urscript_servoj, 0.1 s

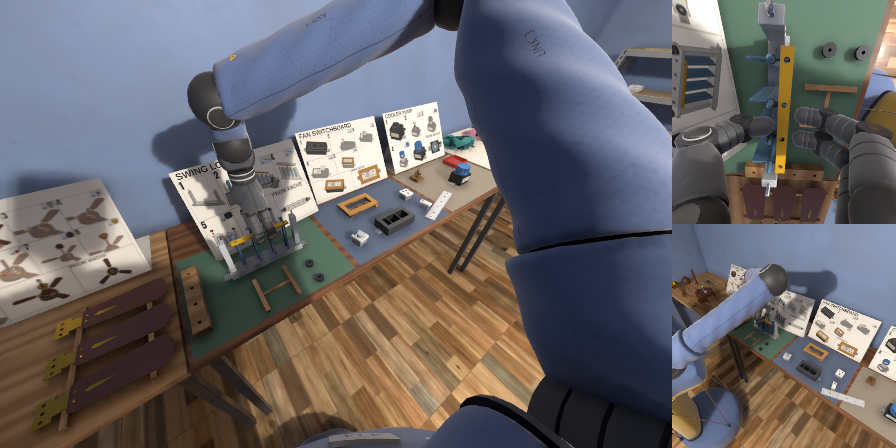R joints 121 11 -113 111 -65 22 -13, 649 85 138, 2 0 -100, -93 -36 -1, 22, tips 0 -23 159, 15 21 160, -15 21 160. Torso joints 564. Base. Camera 138 -22 588, 73 -17 -66, -23 -97 0
servoj([2.1170, 0.1987, -1.9659, 1.9352, -1.1289, 0.3832, -0.2186])
rq_move(218)
set_thumb([0.000, -0.023, 0.159])
set_index([0.015, 0.021, 0.160])
set_middle([-0.015, 0.021, 0.160])
set_torso([0.564])
set_base([0.000, 0.000, 0.0000])

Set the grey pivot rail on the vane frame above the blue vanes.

servoj([2.1344, 0.2044, -1.9538, 1.9331, -1.1406, 0.4053, -0.2237])
rq_move(203)
set_thumb([0.000, -0.030, 0.159])
set_index([0.015, 0.029, 0.160])
set_middle([-0.015, 0.029, 0.160])
set_base([0.000, 0.000, -0.0003])
